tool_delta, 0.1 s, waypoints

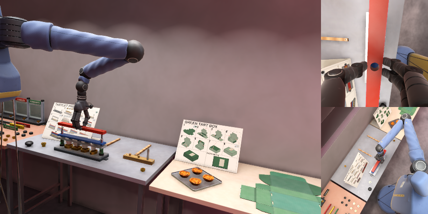R -498 426 1504, 0 100 0, -38 0 -93, 32, tips 0 -27 176, 15 27 178, -15 27 178. Base. Camera 1419, 1 17 99, 100 -7 0

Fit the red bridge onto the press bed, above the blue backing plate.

R499499513500500500485t500523491i500481494m500481494 B500500500
